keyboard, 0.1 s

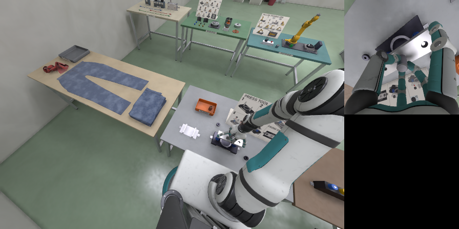R 432 802 285, 0 100 0, 44 0 90, 18, tips 0 -16 145, 89 -29 145, 11 14 146, -9 14 145, -89 -29 145. Base. Camera 1790, 0 86 51, 100 0 0

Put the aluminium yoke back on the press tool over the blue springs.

> f4 x15
